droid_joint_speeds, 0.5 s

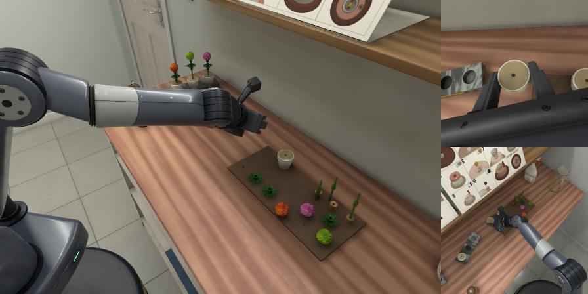R joints -30 44 61 45 39 118, 606 434 103, 32 70 -64, 91 -41 0, 43. Torso joints 274. Base. Camera 653 -194 568, -17 73 -66, 98 19 -4

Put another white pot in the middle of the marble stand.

[-0.40, -0.06, 0.19, -0.05, -0.29, 0.18, 0.66, 0.000, 0.000, 0.000, 0.000]
